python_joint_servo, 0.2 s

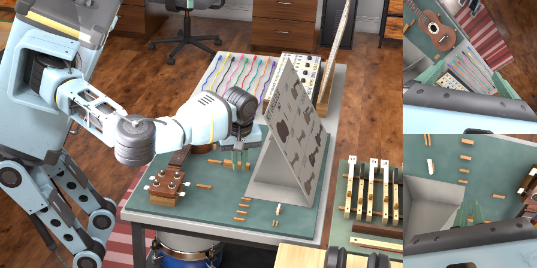R joints 97 46 -74 90 -97 87 121, 552 -261 916, 3 13 -99, -98 -18 -5, 12. L joints 151 58 -90 114 123 -110 87, 366 282 1210, 0 0 -100, -42 91 0, 110. Torso joints 438. Base. Camera 494 -1782 1878, -3 87 -49, 100 4 1
right.servo_j([1.687, 0.804, -1.297, 1.568, -1.691, 1.522, 2.113])
right.gripper.move(0.012)
left.servo_j([2.638, 1.020, -1.565, 1.996, 2.148, -1.926, 1.522])
left.gripper.move(0.110)
torso.move(0.438)
base.move(0.000, 0.000, 0.000)

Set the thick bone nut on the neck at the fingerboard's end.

right.servo_j([1.675, 0.846, -1.266, 1.487, -1.674, 1.525, 2.322])
